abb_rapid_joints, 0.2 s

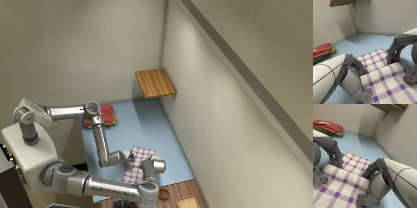R joints 68 63 -94 102 87 -19 17, 639 -203 820, -17 24 -96, 78 63 2, 51, tips 13 17 134, 25 85 135, 6 84 135, -11 85 131. L joints 78 10 -100 100 43 -98 166, 565 -120 821, 21 -20 -96, -70 -72 0, 42, tips 14 -22 134, 25 -80 135, 7 -80 135, -11 -80 131. Torso joints 717. Base. Camera -132 -1042 2435, 50 54 -68, 77 -63 7
T_ROB_R: MoveAbsJ [67.8,62.9,-93.5,102.3,86.7,-18.8,17.2], vmax, fine, tool0;
T_ROB_R: g_MoveTo 51.4;
T_ROB_R: Set_thumb [13.1,16.8,133.8];
T_ROB_R: Set_index [24.8,84.6,135.3];
T_ROB_R: Set_middle [6.3,84.3,135.1];
T_ROB_R: Set_ring [-11.2,85.0,131.2];
T_ROB_L: MoveAbsJ [78.2,9.6,-99.8,99.7,43.3,-97.8,165.6], vmax, fine, tool0;
T_ROB_L: g_MoveTo 42.1;
T_ROB_L: Set_thumb [13.8,-21.6,133.9];
T_ROB_L: Set_index [24.7,-80.0,135.1];
T_ROB_L: Set_middle [6.7,-79.8,135.2];
T_ROB_L: Set_ring [-11.2,-80.1,131.4];
Set_torso [716.7];
Set_base [0.0,0.0,0.0];

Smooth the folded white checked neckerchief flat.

T_ROB_R: MoveAbsJ [68.3,63.0,-93.7,102.5,86.9,-19.9,17.5], vmax, fine, tool0;
T_ROB_R: g_MoveTo 21.3;
T_ROB_R: Set_thumb [15.6,44.7,128.3];
T_ROB_R: Set_index [23.8,70.0,133.3];
T_ROB_R: Set_middle [6.3,77.0,133.6];
T_ROB_R: Set_ring [-11.2,80.2,131.2];
T_ROB_L: MoveAbsJ [77.8,10.7,-98.5,100.5,43.9,-96.3,165.2], vmax, fine, tool0;
T_ROB_L: g_MoveTo 16.3;
T_ROB_L: Set_thumb [15.4,-43.0,129.3];
T_ROB_L: Set_index [23.7,-68.9,133.1];
T_ROB_L: Set_middle [6.7,-73.4,133.2];
T_ROB_L: Set_ring [-11.2,-74.9,131.4];
